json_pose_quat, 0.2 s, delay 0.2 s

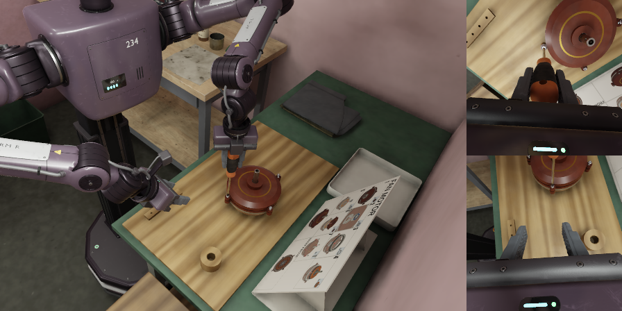R 420 -56 211, -1 67 -74, 100 0 -1, 52. L 449 114 232, 0 0 -100, 62 78 0, 33. Base. Camera 865 -371 924, -45 53 -72, 70 71 8
{"right": {"position": [0.420, -0.056, 0.211], "rotation": [0.255, -0.661, -0.659, -0.251], "gripper": 0.052}, "left": {"position": [0.449, 0.114, 0.232], "rotation": [0.000, -0.331, -0.944, -0.001], "gripper": 0.033}, "base": [0.000, 0.000, 0.000]}

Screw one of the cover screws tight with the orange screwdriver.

{"left": {"position": [0.448, 0.112, 0.228], "rotation": [0.001, -0.656, -0.755, -0.002], "gripper": 0.023}}
